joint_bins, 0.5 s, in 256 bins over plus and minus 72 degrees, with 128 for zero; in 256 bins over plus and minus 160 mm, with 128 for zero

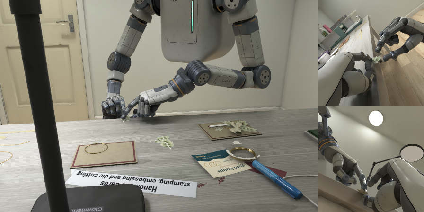R joints 17 25 -69 48 -158 -92 -164, 361 -39 1, 51 86 -1, 0 1 100, 8, tips 15 30 124, 15 63 125, 7 44 74, -10 40 66, -22 39 59. L joints -17 13 -14 125 32 -53 -27, 354 41 -12, 24 -22 -95, -71 63 -33, 0, tips 33 -78 95, 29 -109 122, 6 -41 64, -10 -38 59, -22 -37 55. Torso joints 510. Camera 904 551 296, -73 -60 -32, -63 78 -2

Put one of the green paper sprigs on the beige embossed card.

129 125 128 127 128 130 128 0 128 135 128 129 120 128 128 128 128 128 128 128 128 128 128 128 128 128 128 128 128 128 0 128 128 128 127 128 128 128 128 128 128 128 128 128 128 128 128
